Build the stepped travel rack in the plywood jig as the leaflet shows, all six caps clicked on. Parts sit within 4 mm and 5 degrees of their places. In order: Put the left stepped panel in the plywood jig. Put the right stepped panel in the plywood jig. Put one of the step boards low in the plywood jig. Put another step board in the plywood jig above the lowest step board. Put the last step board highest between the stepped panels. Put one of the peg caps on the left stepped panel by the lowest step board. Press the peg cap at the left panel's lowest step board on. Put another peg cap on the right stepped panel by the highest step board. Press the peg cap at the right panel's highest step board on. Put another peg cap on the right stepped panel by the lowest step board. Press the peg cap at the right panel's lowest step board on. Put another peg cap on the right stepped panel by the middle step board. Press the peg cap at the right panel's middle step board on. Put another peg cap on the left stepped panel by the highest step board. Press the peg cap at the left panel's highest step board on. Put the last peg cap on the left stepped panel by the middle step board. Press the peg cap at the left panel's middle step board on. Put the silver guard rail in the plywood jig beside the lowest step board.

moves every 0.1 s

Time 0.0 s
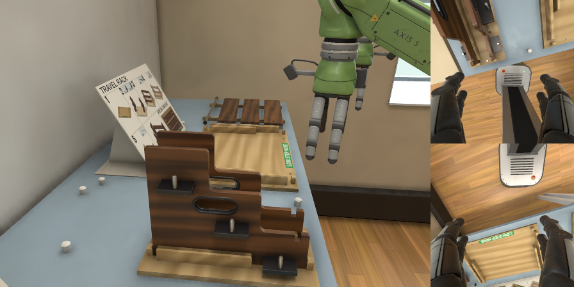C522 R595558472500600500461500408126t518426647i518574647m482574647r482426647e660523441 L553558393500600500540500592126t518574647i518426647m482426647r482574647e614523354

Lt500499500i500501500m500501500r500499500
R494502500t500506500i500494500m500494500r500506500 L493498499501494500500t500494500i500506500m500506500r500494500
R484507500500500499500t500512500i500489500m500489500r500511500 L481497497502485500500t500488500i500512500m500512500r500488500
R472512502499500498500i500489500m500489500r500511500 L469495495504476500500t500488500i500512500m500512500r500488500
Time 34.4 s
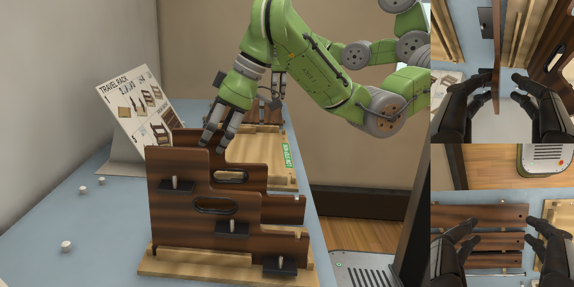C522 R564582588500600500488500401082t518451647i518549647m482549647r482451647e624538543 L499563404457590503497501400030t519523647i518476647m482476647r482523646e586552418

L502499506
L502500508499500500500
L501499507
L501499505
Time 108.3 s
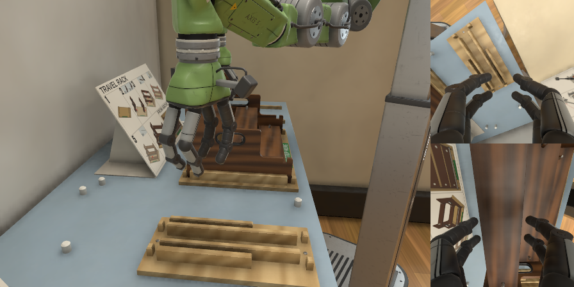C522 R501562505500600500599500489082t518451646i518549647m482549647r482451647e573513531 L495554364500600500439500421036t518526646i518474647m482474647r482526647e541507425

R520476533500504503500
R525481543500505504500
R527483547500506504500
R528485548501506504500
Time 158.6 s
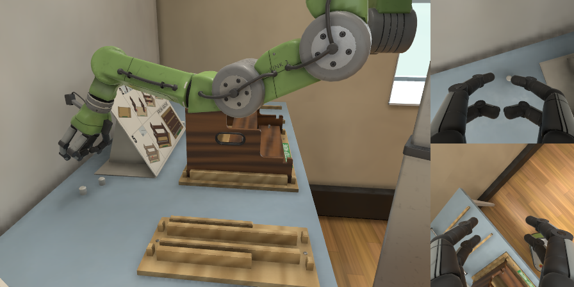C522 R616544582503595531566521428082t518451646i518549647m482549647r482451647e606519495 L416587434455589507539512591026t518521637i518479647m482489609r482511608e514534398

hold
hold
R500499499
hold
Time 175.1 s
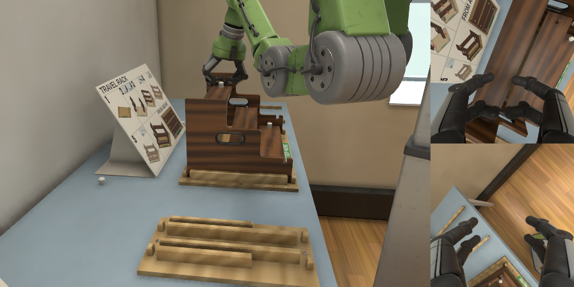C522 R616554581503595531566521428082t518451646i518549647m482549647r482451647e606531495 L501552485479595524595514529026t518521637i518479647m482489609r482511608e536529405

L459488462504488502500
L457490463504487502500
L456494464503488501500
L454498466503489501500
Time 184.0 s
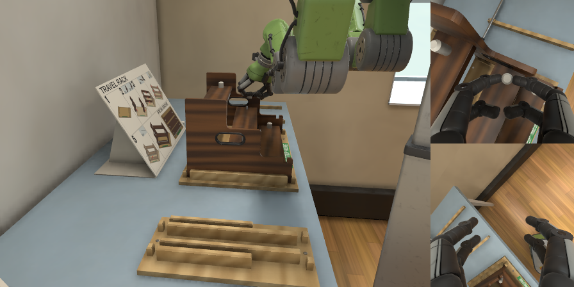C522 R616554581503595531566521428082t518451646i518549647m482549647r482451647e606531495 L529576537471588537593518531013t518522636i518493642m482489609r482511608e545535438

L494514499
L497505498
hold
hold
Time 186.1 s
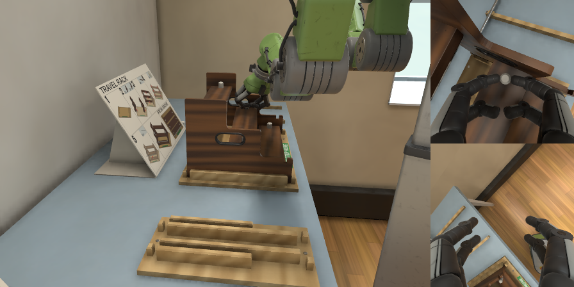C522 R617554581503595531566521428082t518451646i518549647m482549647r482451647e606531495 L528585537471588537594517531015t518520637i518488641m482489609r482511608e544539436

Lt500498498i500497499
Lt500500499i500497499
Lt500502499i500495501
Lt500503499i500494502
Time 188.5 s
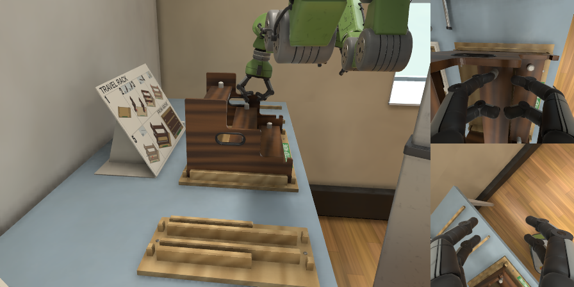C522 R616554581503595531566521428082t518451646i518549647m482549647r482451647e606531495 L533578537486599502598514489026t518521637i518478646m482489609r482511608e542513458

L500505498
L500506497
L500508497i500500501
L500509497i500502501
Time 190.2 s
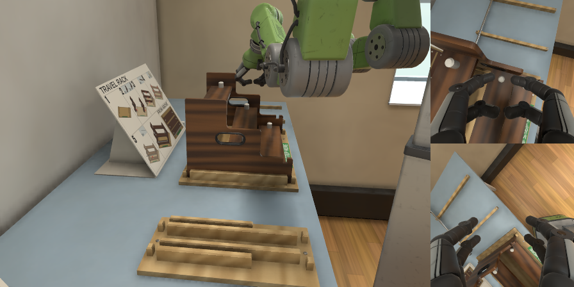C522 R580553568495597524565521427082t518451646i518549647m482549647r482451647e597532489 L528563536489588547599503517025t518521637i518479646m482489609r482511608e540531433

R449495482497500505500 L456481482491494493500e478491510
R450494480497500505500 L453481480483497494500
R451493479498499505500 L452481479479499494500
R452495476498499506500 L453484477477500494500
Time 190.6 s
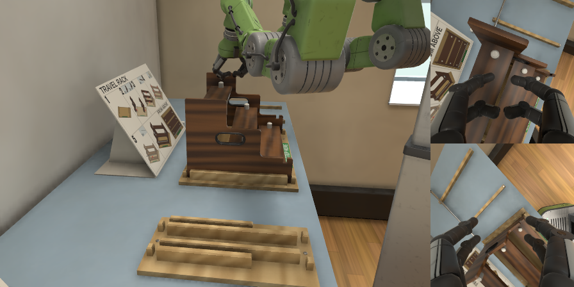C522 R558551560490597521564522426082t518451646i518549647m482549647r482451647e592531487 L509556528496596529597497522025t518521637i518479647m482489609r482511608e530522439

R453495473498500506500 L453484476477500495500
R456496469498500505500 L453488474480499496500
R457498466498499505500 L453492472484498498500
R460499462498499505500 L454499470490496500500e477485501
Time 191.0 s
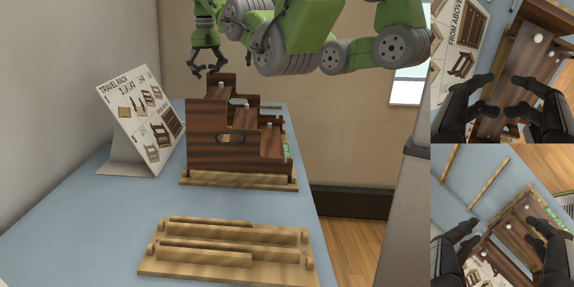C522 R537550545482597518562525426082t518451646i518549647m482549647r482451647e587533483 L487551515503600500597498525025t518521637i518479647m482489609r482511608e515504445

R463500460498499504500e495504495 L456504469495495502500e481501492
R466501457498500504500e496501495 L459510467501493504500e487515480
R468502455498500504500 L461515466506492506500
R472504453498500504500 L464522465512491509500
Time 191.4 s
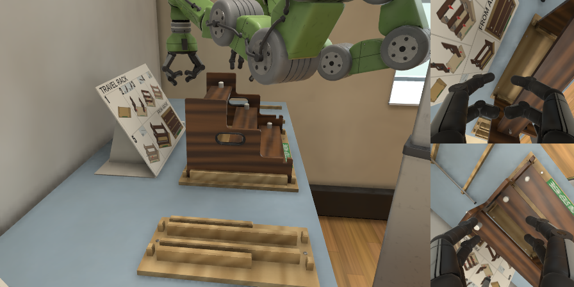C522 R524550530478596516561526425082t518451646i518549647m482549647r482451647e586535479 L472555504498600501594501534025t518521637i518479647m482489609r482511608e512510438

R474504452498499504500e499506486 L468525467516490510500e502530475
R476505452498499503500 L476524472516491510500
R477505453498499503500e500504488 L483519478515493509500
R481506461497500503500e500504491 L492513486510496506500
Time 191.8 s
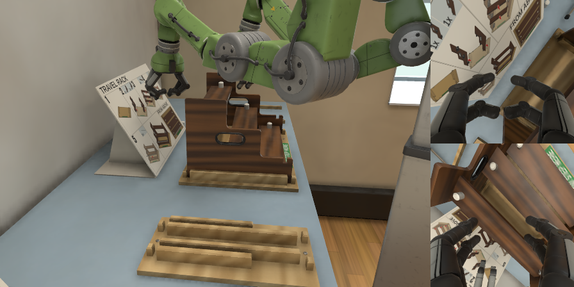C522 R513553510474596513560527425082t518451646i518549647m482549647r482451647e586538473 L460565492483596522589505546025t518521637i518479647m482489609r482511608e516525420

R486503470e499501494
R493502484e499500497
hold
hold
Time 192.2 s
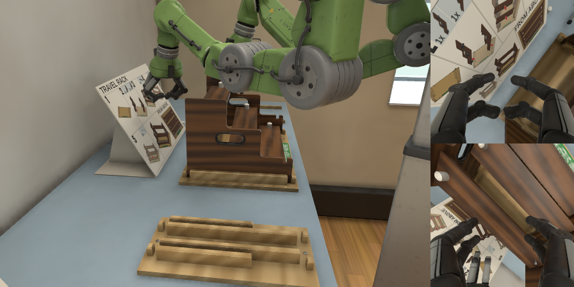C522 R509554502472595512560527424082t518451646i518549647m482549647r482451647e586538471 L459566492481595525588505547025t518521637i518479647m482489609r482511608e518528418

R501499499
hold
hold
R500497500 L500498499
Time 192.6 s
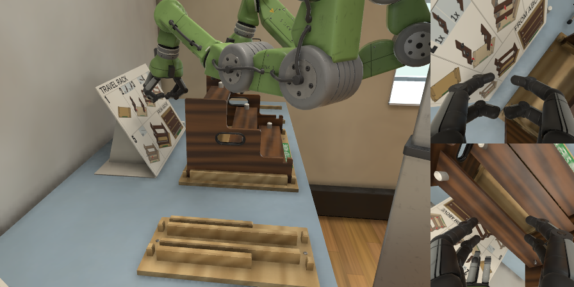C522 R509554502472595512560527424082t518451646i518549647m482549647r482451647e586538471 L459566492481595525588505547025t518521637i518479647m482489609r482511608e518528418

R501491500e499492501 L500492500e499492501
R501483500e500484500 L501483500e499483501
R501476499e499478500 L501475499e499477501
R501474499e499476501 L501473498e499476501
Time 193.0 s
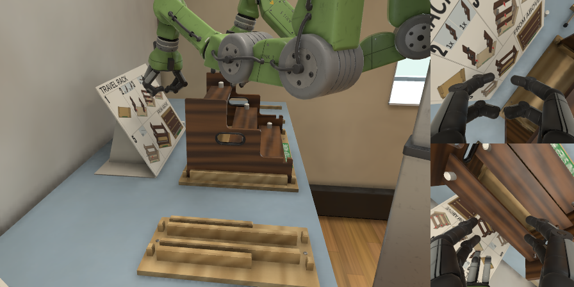C522 R509547502472595511560527424082t518451646i518549647m482549647r482451647e586532471 L459560492481595525588505547025t518521637i518479647m482489609r482511608e517522418

R501474499e499476501 L501474499e499476502
R501478499e500478500 L501478500e499477501
R501485499e501484500 L501486500e500482500
hold
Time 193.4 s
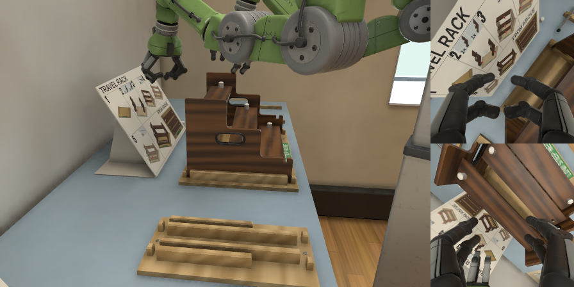C522 R509538502472595511560527424082t518451646i518549647m482549647r482451647e586523471 L459551492481595525588505547025t518521637i518479647m482489609r482511608e517513418

hold
hold
L500498499
hold
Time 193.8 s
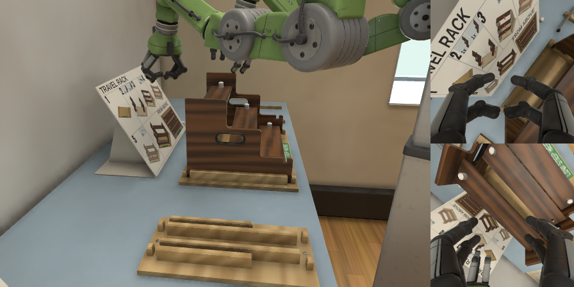C522 R509538502472595511560527424082t518451646i518549647m482549647r482451647e586523471 L459551492481595525588505547025t518521637i518479647m482489609r482511608e518513418

B500499500
B502496500
B506490499
B510484497
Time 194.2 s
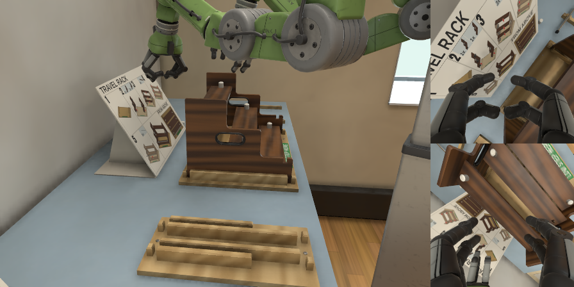C522 R510538504472595512560527424082t518451646i518549647m482549647r482451647e586522473 L460550494481595525588505547025t518521637i518479647m482489609r482511608e518513420

B514477496
B518471496
B521465496
B524461495
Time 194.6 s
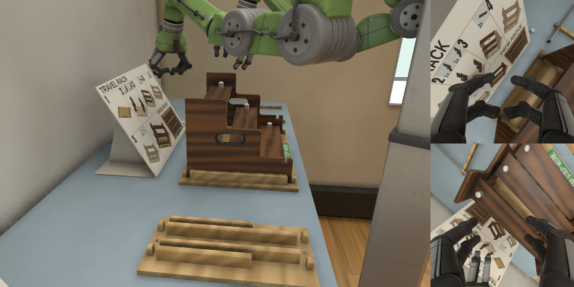C522 R512538521472595512559527424082t518451646i518549647m482549647r482451647e588523487 L462551511481595525589505546025t518521637i518479647m482489609r482511608e519513435

B527456494
B529451493
B532447492
B534444492
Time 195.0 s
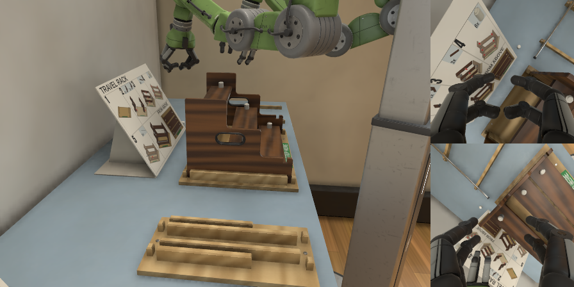C522 R517538546472595513557527422082t518451646i518549647m482549647r482451647e592522510 L467550538482595526590505544025t518521637i518479647m482489609r482511608e522513459

B536441492
B537438491
B538437491
B538436491
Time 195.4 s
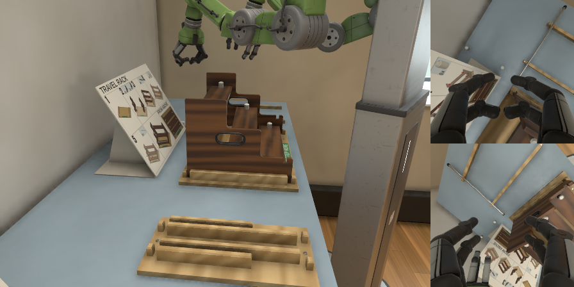C522 R524538579473595513555527421082t518451646i518549647m482549647r482451647e597522540 L473551572482595526591505542025t518521637i518479647m482489609r482511608e526513491

B539436491
B538436491
B538437491
B536439492
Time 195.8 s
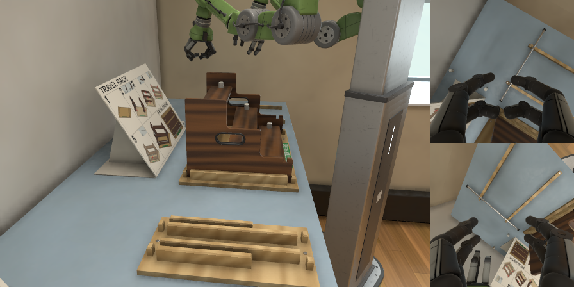C522 R531538612473595514553527419082t518451646i518549647m482549647r482451647e604522571 L481551606483595526592505539025t518521637i518479647m482489609r482511608e532513523

B535441492
R500499498 B534444492
B532448492
B529453493
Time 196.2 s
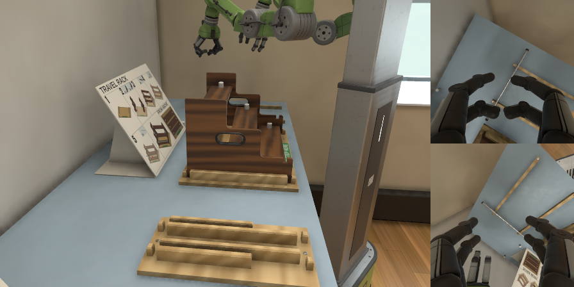C522 R539538640473595514551527418082t518451646i518549647m482549647r482451647e611522598 L488551635484595527593506537025t518521637i518479647m482489609r482511608e537513552

B526457494
B523462495
B520467496
B517472496
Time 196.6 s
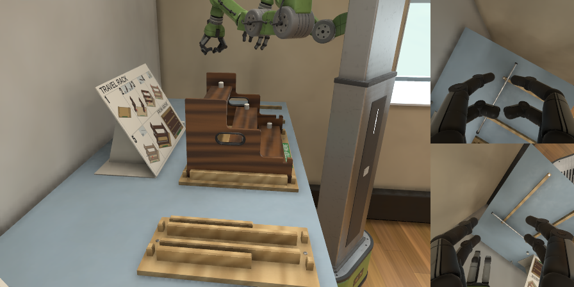C522 R544538659474595515550527418082t518451646i518549647m482549647r482451647e616522617 L493551655484595527593506536025t518521637i518479647m482489609r482511608e541513572

B513478497
B509485498
B505492499
hold
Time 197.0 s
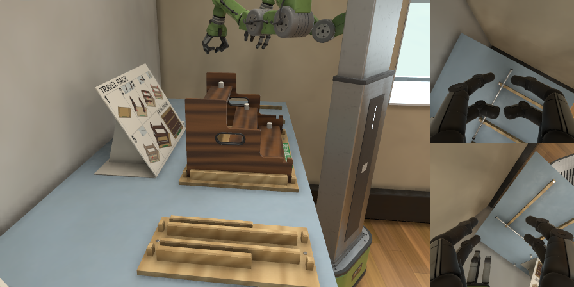C522 R546538666474595515549526417082t518451646i518549647m482549647r482451647e618522625 L495551662484595527593506535025t518521637i518479647m482489609r482511608e543513581

hold
hold
hold
hold
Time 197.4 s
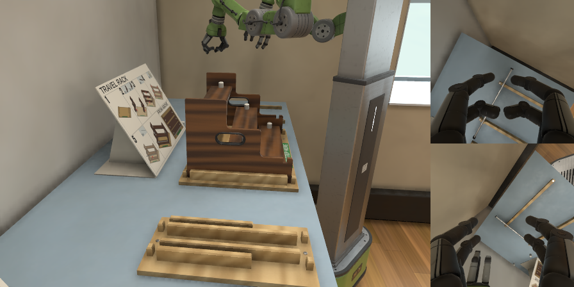C522 R546538664474595515550527417082t518451646i518549647m482549647r482451647e618522625 L495550661484595527593505535025t518521637i518479647m482489609r482511608e543513581

hold
hold
hold
hold
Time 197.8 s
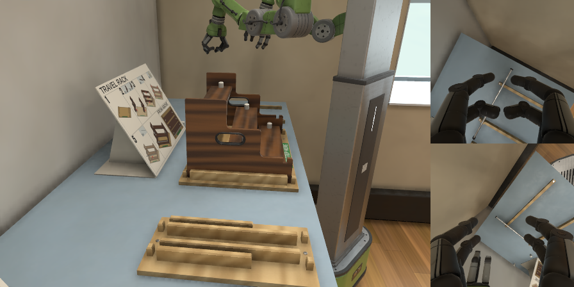C522 R546538665474595515549527417082t518451646i518549647m482549647r482451647e618522625 L495551661484595527593505535025t518521637i518479647m482489609r482511608e543513581

L497506488500491501500
L493513477501480501500
L490519467501472501500
L488521462501467502500
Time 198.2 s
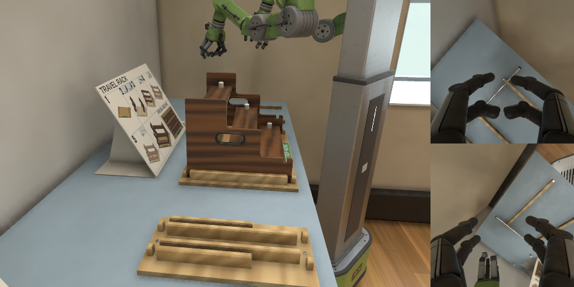C522 R546538665474595515550527417082t518451646i518549647m482549647r482451647e618522625 L491556651475594522578506562025t518521637i518479647m482489609r482511608e546517575

L488524459500465502500
L488524459500465502500
L487525459500465503500
L486524459500464503500
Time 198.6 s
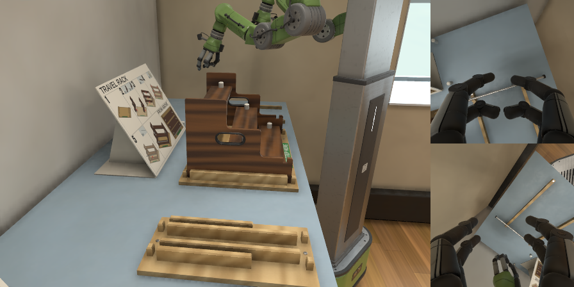C522 R546538665474595515549527417082t518451646i518549647m482549647r482451647e618522625 L486567633465593507537507592025t518521637i518479647m482489609r482511608e550524567

L486524460499464503500
L486523460499464502500
L487525460499464502500
L487524460498465502500
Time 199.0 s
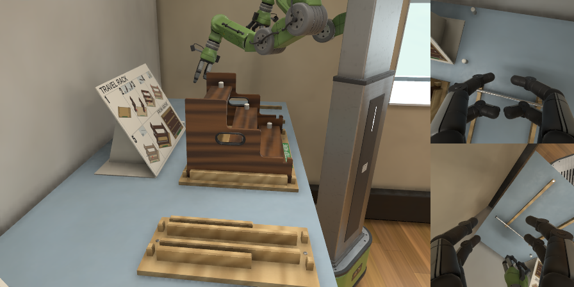C522 R546538665474595515549527417082t518451646i518549647m482549647r482451647e618522625 L480577616464592487486508599025t518521637i518479647m482489609r482511608e550528564

L486524460498465502500
L485523460498465502500
L485523460498465502500
L486523460498465502500
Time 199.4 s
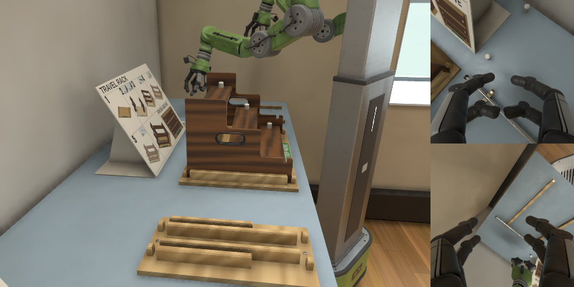C522 R546538665474595515549527417082t518451646i518549647m482549647r482451647e618522625 L474587599473591468439509579025t518521637i518479647m482489609r482511608e546531564

L486524460497465501500
L485524460497465501500
L486524465498469501500
L488525471499475501500
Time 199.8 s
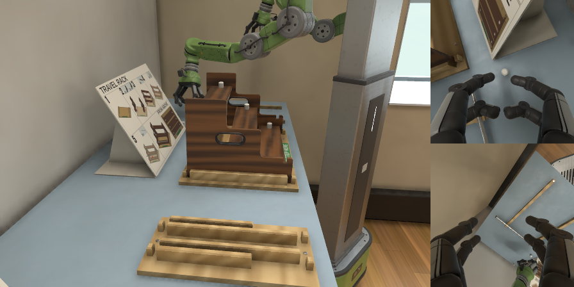C522 R546538665474595515549527417082t518451646i518549647m482549647r482451647e618523625 L468598583491590456409511541025t518521637i518479647m482489608r482511608e537533565

L492527483499485501500
L495525493499493501500
L498516498
hold
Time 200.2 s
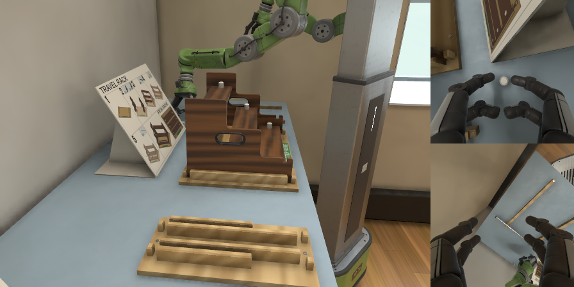C522 R545538665474595515549527417082t518451646i518549647m482549647r482451647e618522625 L466607579496589454406511531025t518521637i518479647m482489609r482511608e532534567

L502499500501501501500
hold
L501499500
L501501500500500499500
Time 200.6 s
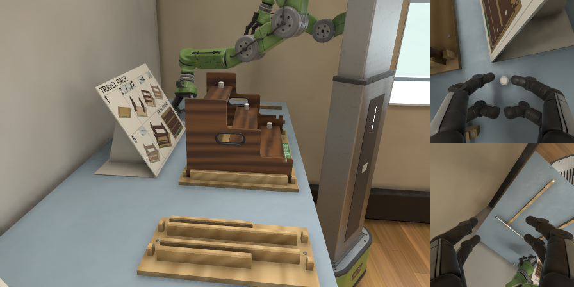C522 R546538665474595515549527417082t518451646i518549647m482549647r482451647e618522625 L466607580495589455406510532025t518521637i518479647m482489609r482511608e533535566

L501507502499499497500
L501512503498497495500
L501515502498497495500
L501516501
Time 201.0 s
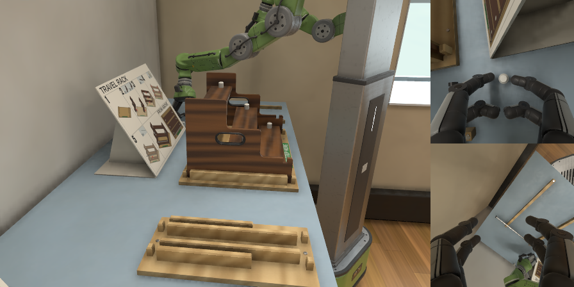C522 R545538665474595515549527417082t518451646i518549647m482549647r482451647e618522625 L466612580502588453406517528025t518521637i518479647m482489609r482511608e527533569

L502510500
hold
hold
hold
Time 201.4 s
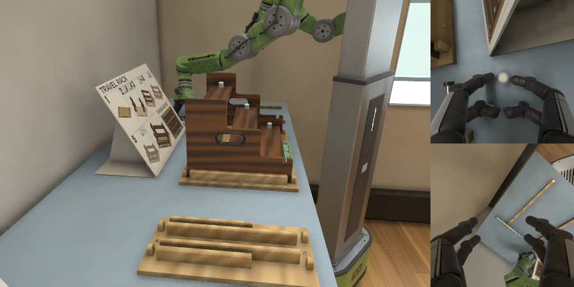C522 R546538665474595515549527417082t518451646i518549647m482549647r482451647e618522625 L467614580502588453406517528025t518521637i518479647m482489609r482511608e527534570

hold
hold
L500500501
hold
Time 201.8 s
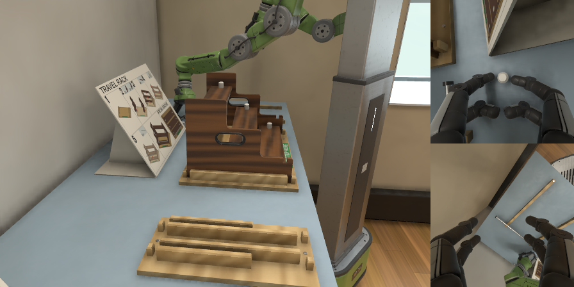C522 R546538665474595515549527417082t518451646i518549647m482549647r482451647e618522625 L466614581502588453406517528025t518521637i518479647m482489609r482511608e526534570

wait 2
Li500507498
Li500508498
L501499500i500508498
Li500508497
